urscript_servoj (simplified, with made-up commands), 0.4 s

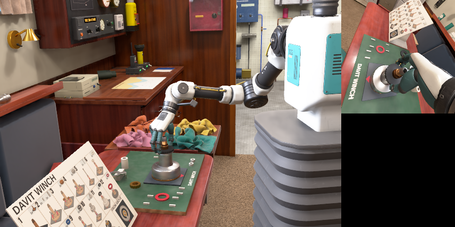R joints 3 46 103 71 -72 -40, 427 -362 145, 1 0 -100, 67 74 1, 65, tips 15 7 124, 24 88 126, 6 88 125, -10 43 56, -22 42 51. Torso joints 405. Base. Camera 478 971 677, -6 -96 -28, -100 7 -4
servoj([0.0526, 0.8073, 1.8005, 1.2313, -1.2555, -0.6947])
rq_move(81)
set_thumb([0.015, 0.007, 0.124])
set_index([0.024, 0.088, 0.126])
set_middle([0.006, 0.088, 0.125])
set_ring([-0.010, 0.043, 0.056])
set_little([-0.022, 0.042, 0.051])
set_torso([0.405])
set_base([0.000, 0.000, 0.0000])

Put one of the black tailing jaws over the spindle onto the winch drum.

servoj([0.0568, 0.8089, 1.7925, 1.2441, -1.2633, -0.7171])
rq_move(115)
set_thumb([0.015, 0.006, 0.124])
set_index([0.024, 0.089, 0.126])
set_middle([0.006, 0.089, 0.125])
set_ring([-0.011, 0.042, 0.057])
set_base([0.000, 0.000, -0.0002])
